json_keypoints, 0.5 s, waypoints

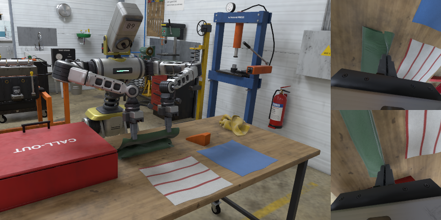R 470 -120 106, 15 0 -99, 99 0 15, 2. L 469 70 106, 15 -1 -99, 99 0 15, 2. Base. Camera 1460 -672 573, -78 56 -28, 57 82 5
{"right": {"points": [451.1, -119.9, 224.4, 458.7, -120.1, 104.2, 480.5, -120.2, 107.6]}, "left": {"points": [451.0, 71.1, 224.9, 480.3, 70.4, 108.0, 458.5, 70.4, 104.7]}, "base": [0.0, 0.0, 0.000]}

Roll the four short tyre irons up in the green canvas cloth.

{"right": {"points": [466.8, -119.6, 181.3, 480.6, -119.9, 61.7, 500.3, -120.0, 65.7]}, "left": {"points": [467.0, 70.0, 181.7, 500.1, 69.4, 65.9, 480.5, 69.4, 62.0]}}
